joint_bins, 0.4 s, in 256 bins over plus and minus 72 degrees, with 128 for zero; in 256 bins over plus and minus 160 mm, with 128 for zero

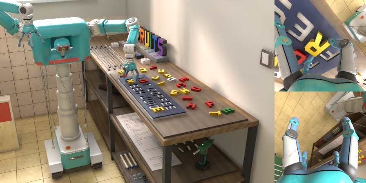R joints 141 70 -111 113 -47 82 147, 359 -217 323, 0 0 -100, 0 100 0, 126, tips 0 -73 123, 72 0 123, 0 72 123, -72 0 123. L joints 83 68 -94 85 -81 67 -60, 522 386 47, 4 0 -100, -3 -100 0, 55, tips 0 34 123, 99 0 105, 0 -34 123, -99 0 106. Torso joints 440. Base. Camera 2445 -270 844, -86 31 -40, 35 94 -2

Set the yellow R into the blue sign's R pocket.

128 128 128 128 128 128 128 255 128 128 128 128 128 128 128 128 128 128 128 128 127 127 128 127 128 127 128 81 128 128 128 128 128 128 128 128 128 128 128 128 128 128 128 128
